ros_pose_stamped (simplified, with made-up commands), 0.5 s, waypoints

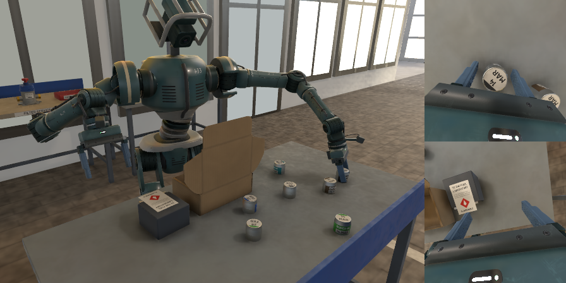R 406 -341 199, 36 9 -93, 25 -97 1, 110. L 483 545 28, 27 20 -94, 58 -82 -1, 72. Base. Camera 1292 -418 596, -85 39 -35, 42 91 0
right_pose: {position: {x: 0.4055, y: -0.3415, z: 0.1986}, orientation: {x: -0.974, y: -0.127, z: -0.186, w: 0.020}}
right_gripper: {position: 0.1100}
left_pose: {position: {x: 0.4835, y: 0.5455, z: 0.0277}, orientation: {x: -0.939, y: -0.297, z: -0.163, w: 0.055}}
left_gripper: {position: 0.0718}
base: {forward: 0.0000, left: 0.0000, turn_left: 0.000}

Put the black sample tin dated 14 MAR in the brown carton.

right_pose: {position: {x: 0.4055, y: -0.3413, z: 0.1987}, orientation: {x: -0.974, y: -0.127, z: -0.186, w: 0.020}}
left_pose: {position: {x: 0.4834, y: 0.5454, z: 0.0198}, orientation: {x: -0.939, y: -0.297, z: -0.163, w: 0.055}}
left_gripper: {position: 0.0318}
base: {forward: -0.0001, left: -0.0002, turn_left: 0.000}
